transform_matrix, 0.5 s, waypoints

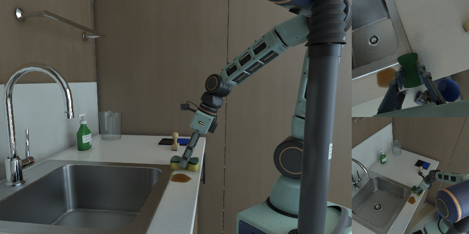R 366 124 945, 30 25 -92, 65 -76 0, 38. Camera -323 677 1223, 79 -59 -14, -60 -80 0
matrix: 0.701 0.646 0.302 0.366 0.593 -0.764 0.254 0.124 0.395 0.001 -0.919 0.945; gripper: 0.038

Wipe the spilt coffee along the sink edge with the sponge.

matrix: 0.706 0.638 0.306 0.316 0.584 -0.770 0.256 0.174 0.399 -0.002 -0.917 0.945; gripper: 0.034
